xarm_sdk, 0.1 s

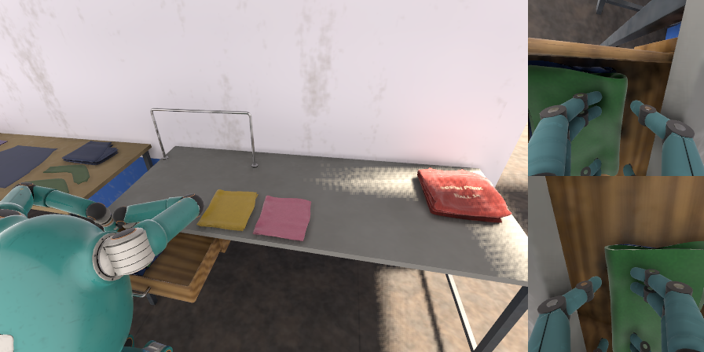R 410 48 749, 34 1 -94, -94 -1 -34, 40, tips 0 -29 146, 12 28 147, -12 28 147. L 410 180 749, 33 2 -94, 94 0 33, 40, tips 0 29 146, 12 -28 147, -12 -28 147. Base. Camera -326 -751 1683, 80 24 -55, 25 -97 -6
right.set_servo_cartesian([409.8, 47.6, 749.2, -160.3, 0.1, -89.5])
right.set_gripper_position(269)
right.move_thumb(0.0, -28.9, 145.6)
right.move_index(11.5, 28.1, 146.7)
right.move_middle(-11.5, 27.9, 146.8)
left.set_servo_cartesian([409.6, 180.3, 749.2, 160.7, -0.9, 90.4])
left.set_gripper_position(269)
left.move_thumb(0.0, 29.2, 145.7)
left.move_index(11.5, -27.7, 146.9)
left.move_middle(-11.5, -27.9, 146.9)
base.move(0.0, 0.0, 0.0)

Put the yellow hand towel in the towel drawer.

right.set_servo_cartesian([409.5, 47.3, 761.0, -159.7, 0.0, -89.5])
right.set_gripper_position(268)
right.move_thumb(0.0, -29.1, 145.6)
right.move_index(11.5, 28.2, 146.7)
right.move_middle(-11.5, 28.1, 146.7)
left.set_servo_cartesian([410.4, 180.7, 761.5, 160.0, -0.9, 90.4])
left.set_gripper_position(267)
left.move_thumb(0.0, 29.3, 145.6)
left.move_index(11.5, -27.7, 146.8)
left.move_middle(-11.5, -28.0, 146.8)
base.move(0.0, 0.2, 0.0)
